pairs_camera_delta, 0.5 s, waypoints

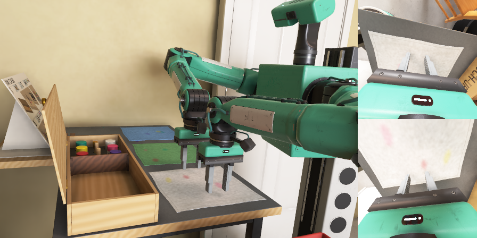R 39 147 896, -6 98 20, -93 1 -36, 40. L 102 181 742, -7 98 20, -93 1 -36, 39. Base. Camera 351, 6 -98 -20

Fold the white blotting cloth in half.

R: position x=-1 y=+19 z=+4 rotation rx=-0.1 ry=+0.0 rz=+0.1 | L: position x=-1 y=+18 z=+4 rotation rx=+0.1 ry=+0.0 rz=+0.1 | base forward=+0 left=+0 turn_left=+0.0
